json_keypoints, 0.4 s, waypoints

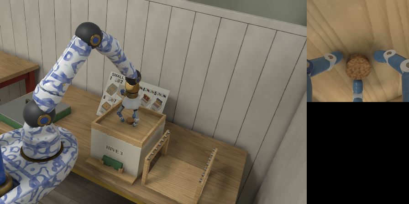R 499 -114 944, 9 1 -100, 61 -79 5, 58, tips 0 -37 147, 33 19 147, -32 18 147. Base. Camera -468 -742 1714, 77 41 -49, 53 -84 14
{"arm": {"points": [488.4, -114.9, 1063.5, 475.0, -82.8, 942.2, 522.9, -144.3, 945.7], "thumb": [0.0, -36.6, 146.6], "index": [32.6, 18.6, 146.9], "middle": [-31.9, 18.5, 146.7]}, "base": [0.0, 0.0, 0.000]}

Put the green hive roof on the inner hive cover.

{"arm": {"points": [486.2, -111.5, 1120.6, 476.6, -84.7, 999.1, 520.5, -136.9, 1003.4], "thumb": [0.0, -31.5, 146.5], "index": [28.0, 15.5, 146.6], "middle": [-27.6, 15.5, 146.5]}}
